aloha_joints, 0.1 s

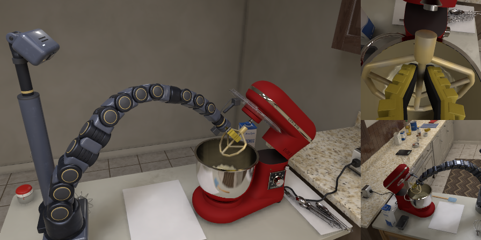R joints -4 14 -13 16 -2 10 30, 606 160 311, 69 0 -72, 0 -100 0, 4. Camera 141 -683 811, 26 87 -42, 96 -28 0
[-0.062, 0.250, -0.227, 0.274, -0.027, 0.181, 0.517, 0.05]

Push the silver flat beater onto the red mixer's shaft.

[-0.058, 0.258, -0.215, 0.254, -0.032, 0.202, 0.494, 0.00]
